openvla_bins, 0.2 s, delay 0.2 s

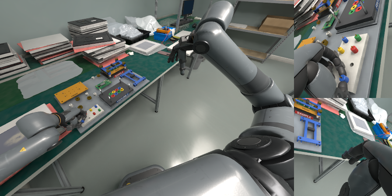R 146 -160 488, 0 66 75, -29 -72 63, 96, tips 17 -13 122, 29 106 123, 6 107 125, -18 107 121. L -362 132 550, 0 63 77, 3 77 -63, 1, tips 17 -32 107, 25 -56 108, 6 -44 72, -13 -40 64. Base. Camera 526, 0 -66 -75

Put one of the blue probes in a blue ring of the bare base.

129 128 128 128 128 128 255 128 128 128 128 128 128 128 128 128 128 128 128 144 98 137 128 135 136 0 128 127 128 128 128 128 128 128 127 128 128 127 128 128 128
